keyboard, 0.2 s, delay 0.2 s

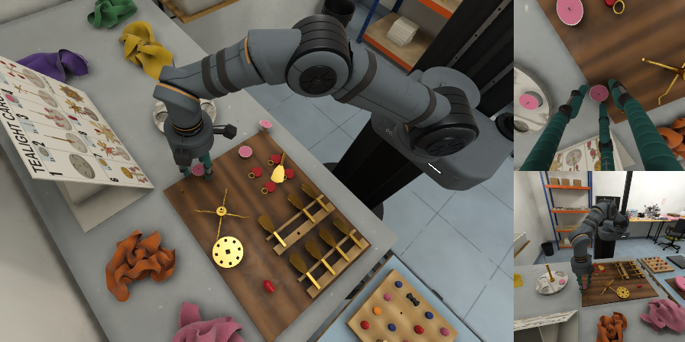R -106 666 342, 0 100 0, 79 0 -61, 52. Base. Camera 700, 7 89 45, 100 -8 0

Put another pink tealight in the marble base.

-
